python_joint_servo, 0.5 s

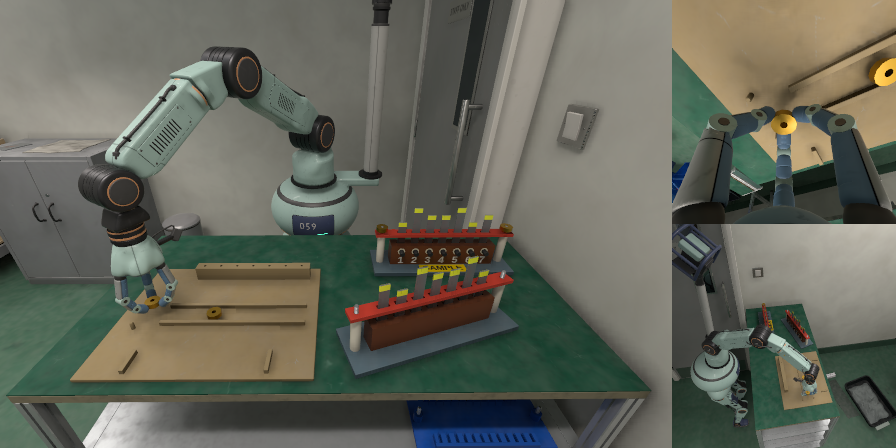R joints 30 50 71 3 54 -64, 540 -311 48, 1 0 -100, 85 53 1, 23, tips 0 -20 146, 17 10 146, -17 10 146. Torso joints 313. Base. Camera 1039 66 493, -88 1 -47, 1 100 0
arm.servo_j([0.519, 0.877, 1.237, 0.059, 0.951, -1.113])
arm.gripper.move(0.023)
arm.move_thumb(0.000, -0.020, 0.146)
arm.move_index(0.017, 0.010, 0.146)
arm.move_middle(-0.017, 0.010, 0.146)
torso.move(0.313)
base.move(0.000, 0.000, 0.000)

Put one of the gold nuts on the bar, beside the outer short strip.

arm.servo_j([0.399, 0.820, 1.260, -0.007, 1.092, -1.009])
arm.gripper.move(0.009)
arm.move_thumb(0.000, -0.011, 0.142)
arm.move_index(0.006, 0.004, 0.141)
arm.move_middle(-0.004, 0.002, 0.140)
